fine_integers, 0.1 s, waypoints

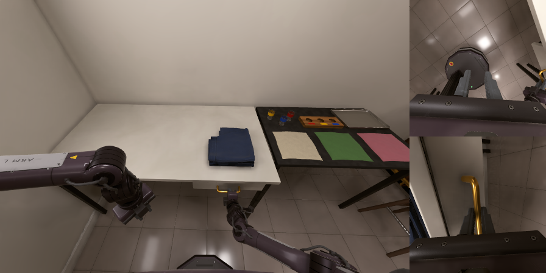R 501 -145 719, 81 -2 -59, -59 1 -81, 12. L 304 219 993, 0 0 -100, 76 -65 0, 26. Base. Head 0 46. Camera 131 1 1566, 70 0 -72, 0 -100 0
50061,-14453,71868,-16403,16781,-8599,1166,30378,21947,99342,-28501,-13208,68,2601,0,0,0,12,7987

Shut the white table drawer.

51096,-14227,71613,-16480,16745,-8527,0,30528,21941,99308,-28569,-13034,62,2601,8,20,1,12,8156
